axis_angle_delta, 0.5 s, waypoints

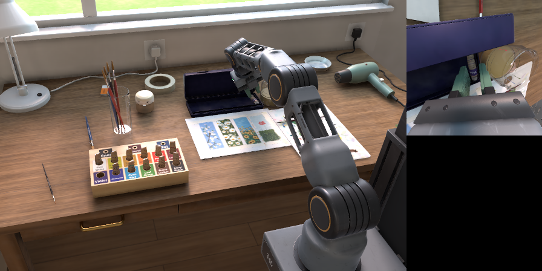R 11 -647 52, -40 -20 -89, -91 0 41, 22. Base. Camera 525 496 794, -23 -76 -61, -96 27 3

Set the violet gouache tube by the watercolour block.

position: -0.5 -0.5 -2.9; rotation: 0.06 0.02 -1.00 0.3
base: 0.0 0.0 0.0
